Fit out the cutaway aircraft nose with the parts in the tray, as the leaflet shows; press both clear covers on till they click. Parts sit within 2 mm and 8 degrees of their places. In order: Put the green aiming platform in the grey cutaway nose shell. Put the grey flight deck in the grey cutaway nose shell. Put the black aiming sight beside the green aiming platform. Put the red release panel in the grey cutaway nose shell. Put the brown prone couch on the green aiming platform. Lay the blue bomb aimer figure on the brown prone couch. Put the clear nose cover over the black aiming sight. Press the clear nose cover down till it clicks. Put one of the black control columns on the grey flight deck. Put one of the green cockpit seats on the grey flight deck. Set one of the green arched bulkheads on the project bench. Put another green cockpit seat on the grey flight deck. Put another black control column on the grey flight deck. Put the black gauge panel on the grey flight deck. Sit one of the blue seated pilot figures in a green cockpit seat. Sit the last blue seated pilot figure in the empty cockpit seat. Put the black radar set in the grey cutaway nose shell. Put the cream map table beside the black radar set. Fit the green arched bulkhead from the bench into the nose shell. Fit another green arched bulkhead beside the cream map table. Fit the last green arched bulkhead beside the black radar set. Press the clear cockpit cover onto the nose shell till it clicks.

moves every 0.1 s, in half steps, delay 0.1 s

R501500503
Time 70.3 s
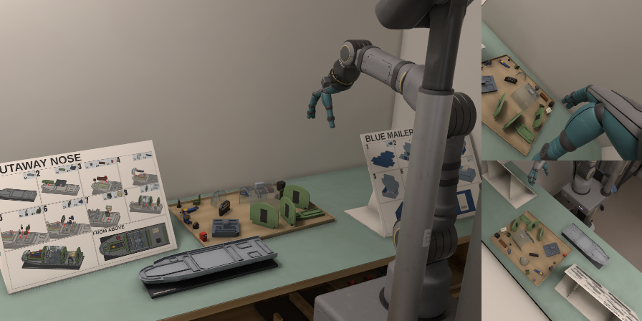C520 R557593589500600500456500590081t513490603i518589604m503590605e601565497

R501496503
R501482503e500482500
R500464500e500464500
R500446500e500448500
R500436500e499446502
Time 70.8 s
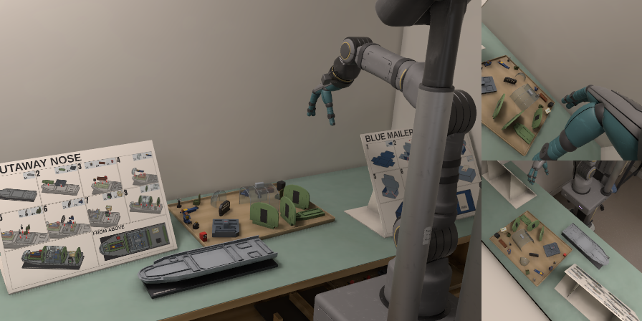C520 R557588589500600500456500590081t513490603i518589604m503590605e601560497

R501436503e498446504
R501442503e499448502
R501448503e500448500
R501450503e500448500
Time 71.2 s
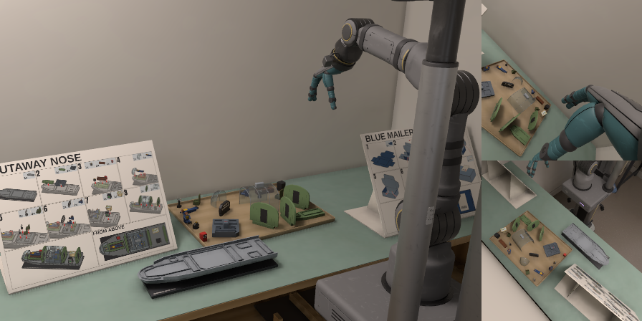C520 R557579589500600500456500590081t513490603i518589604m503590605e601551497

R501452503e501448498
R501462503e502448496
R500478500
hold
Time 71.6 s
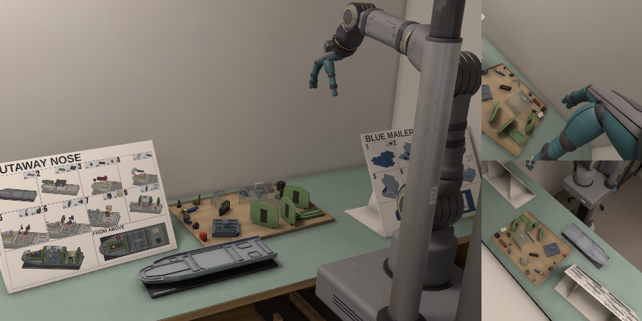C520 R557571589500600500456500590081t513490603i518589604m503590605e601542497

hold
hold
R501498503
hold
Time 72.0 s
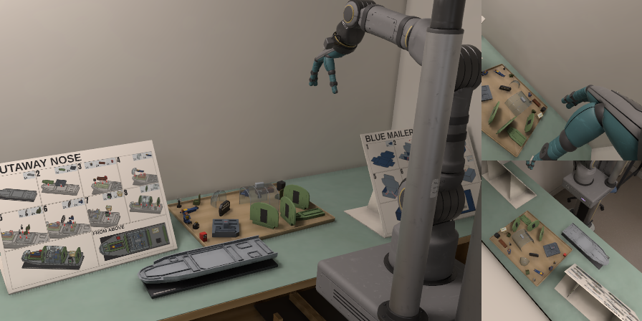C520 R557570589500600500456500590081t513490603i518589604m503590605e601542497

B501499500
B505493500
B512484500
B516478499
B514482499
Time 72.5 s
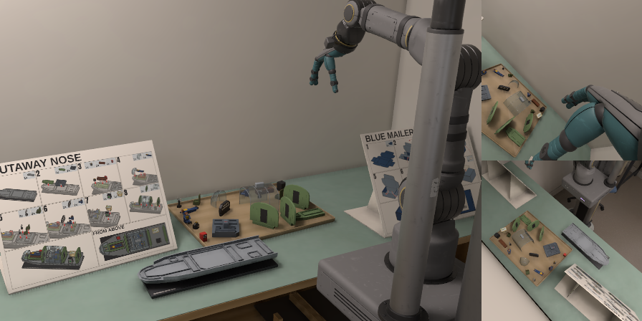C520 R559570592500600500456500590081t513490603i518589604m503590605e604542503

hold
hold
hold
hold
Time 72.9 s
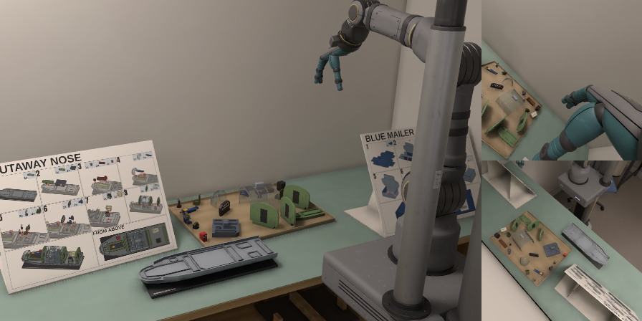C520 R561570597500600500456500590081t513490603i518589604m503590605e605542505

hold
hold
hold
R497508505498498499500
R495520511498496499500
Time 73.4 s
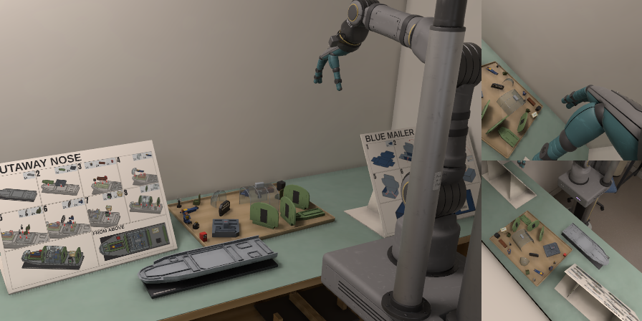C520 R561570597500600500456500590081t513490603i518589604m503590605e605542505

R489544522496492498500
R484564532495486497500
R478592545491480496500
R471614555489476495500
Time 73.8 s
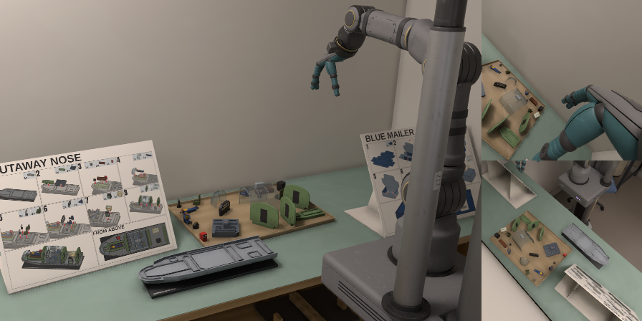C520 R559580601502600497449504586081t513490603i518589604m503590605e603542510

R466634561488474492500
R463640566488472492500
R464640565488472492500
R465634563489472495500
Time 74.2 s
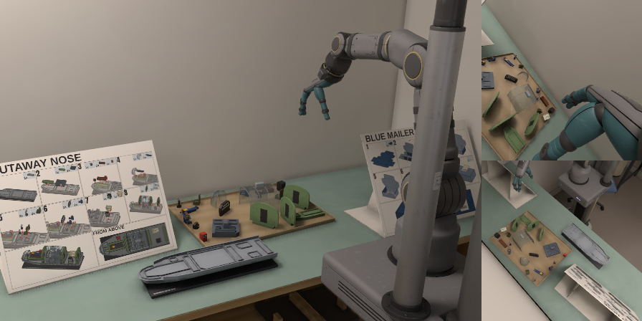C520 R553604612508599490437513576081t513490603i518589604m503590605e596546526

R470616552491476496500
R476596544493480496500
R483566530495486497500
R489542519496492498500
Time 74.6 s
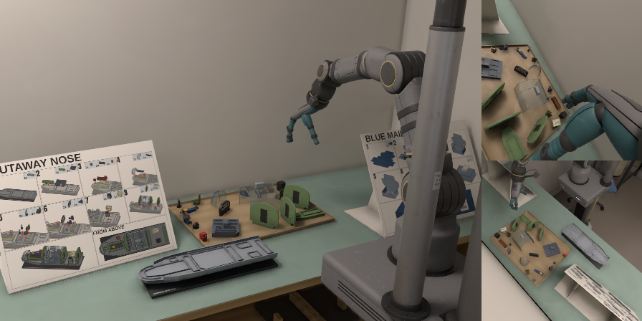C520 R548622620512598486428518566081t513490603i518589604m503590605e590554540

R495520511
hold
hold
hold
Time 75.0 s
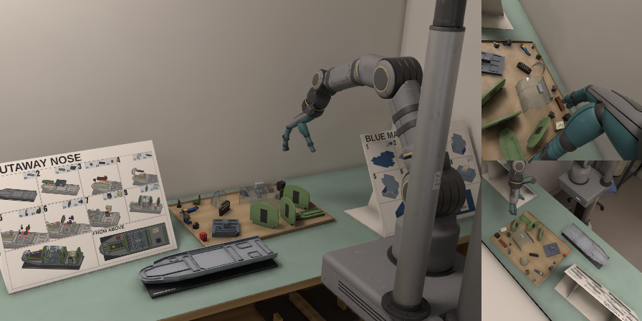C520 R547624621513598486427519565081t513490603i518589604m503590605e590555542

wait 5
Rm500499500
Ri498500500m500487500
Ri497500500m500460488
Ri496500500m501453471
Ri497500500m502464460
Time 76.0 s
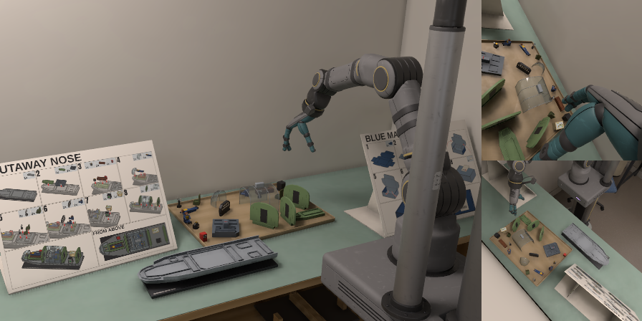C520 R547624621513598486427519565069t513490603i515589604m503552594e590555542

Rm502484469
Ri499500500
Rm500499494
Rm500500498
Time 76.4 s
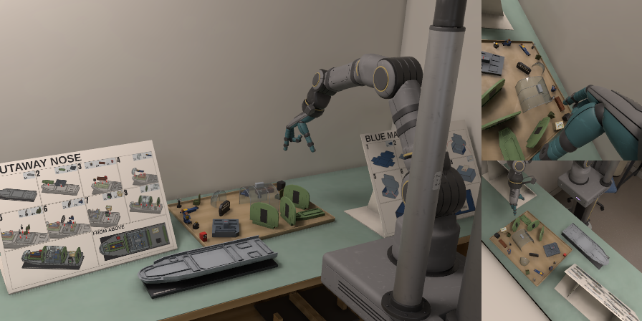C520 R547624621513598486427519565061t513489603i513589604m505537563e590555542

R503500499t500505501i500495501
R505500498502504501500t500511501i500489501
R512516495505510504500t500512501i500489501
R518542491506518505500t500513500i500488500
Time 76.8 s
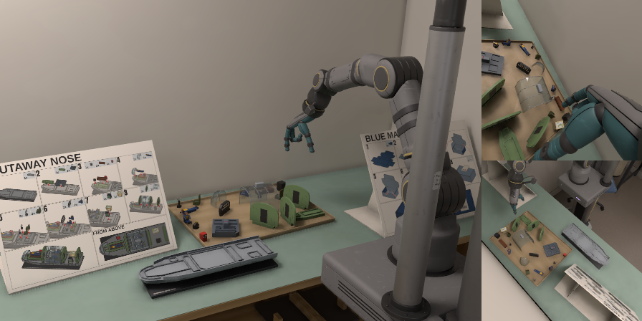C520 R548625621512598486428518567046t513499605i513579605m505537562e590554541

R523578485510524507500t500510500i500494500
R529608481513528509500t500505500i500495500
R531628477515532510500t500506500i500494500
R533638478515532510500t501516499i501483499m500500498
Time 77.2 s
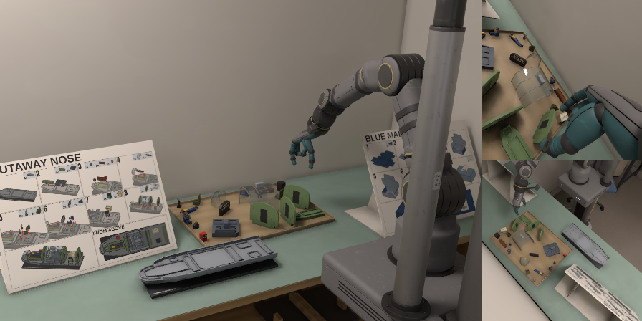C520 R553644618504600493441508580031t513509605i513569605m505537562e592553539

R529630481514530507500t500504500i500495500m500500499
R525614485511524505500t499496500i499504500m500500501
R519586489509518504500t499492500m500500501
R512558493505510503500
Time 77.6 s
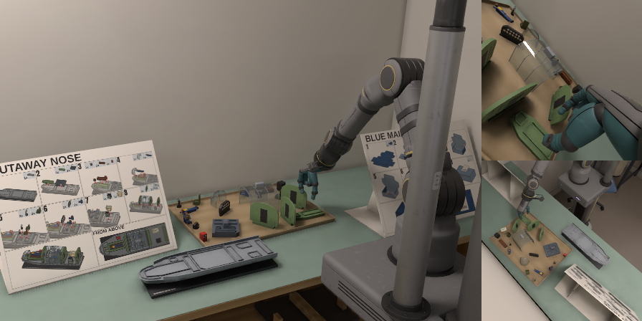C520 R556662615500600498451502587030t512510605i513568605m505537562e595557546

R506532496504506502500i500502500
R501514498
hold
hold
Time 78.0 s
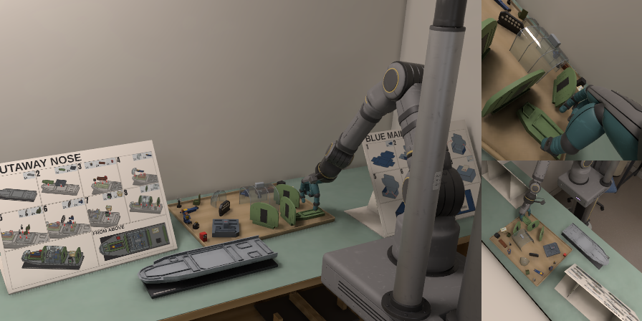C520 R557666615500600500454500589032t512509604i513570605m505537562e597559549

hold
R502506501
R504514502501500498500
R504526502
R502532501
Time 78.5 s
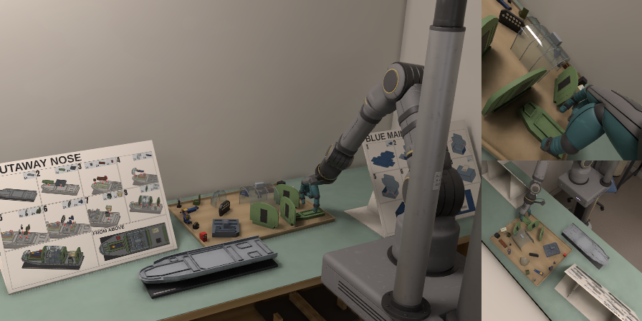C520 R557668615500600500454500589032t512509604i513570605m505537562e597560550

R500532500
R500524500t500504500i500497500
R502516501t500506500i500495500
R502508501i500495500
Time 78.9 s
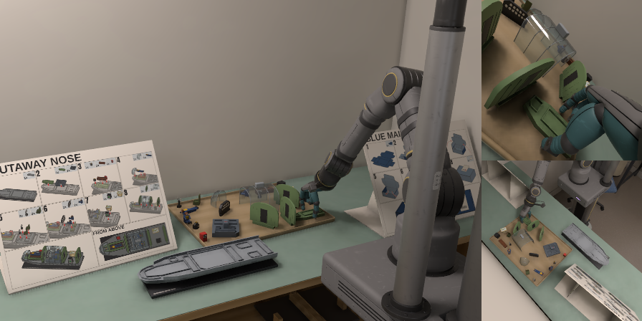C520 R557673615501600500454500589028t512511604i513568605m505537562e598563553

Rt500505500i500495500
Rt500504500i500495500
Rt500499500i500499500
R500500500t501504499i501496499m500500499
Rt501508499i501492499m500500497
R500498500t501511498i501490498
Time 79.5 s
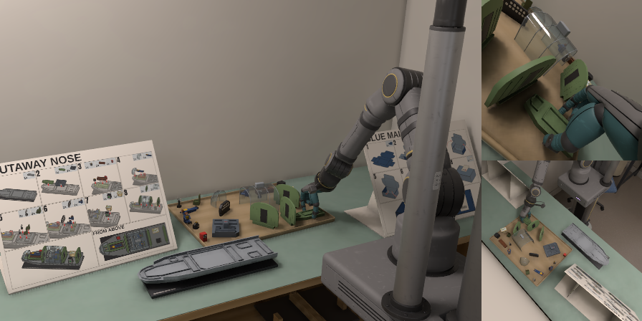C520 R557673615500600500454500589023t513515604i513563605m505537560e598564554

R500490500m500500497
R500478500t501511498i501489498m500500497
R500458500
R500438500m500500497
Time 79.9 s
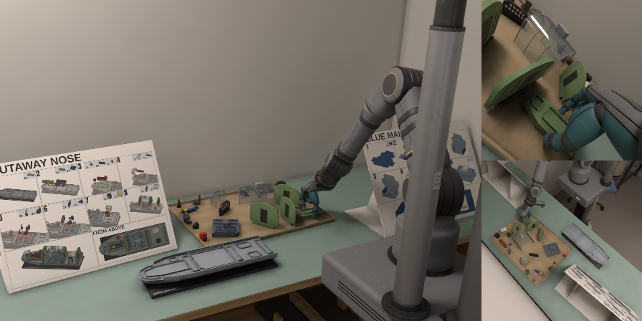C520 R557670615500600500454500589022t513515604i513563605m505537557e598562552

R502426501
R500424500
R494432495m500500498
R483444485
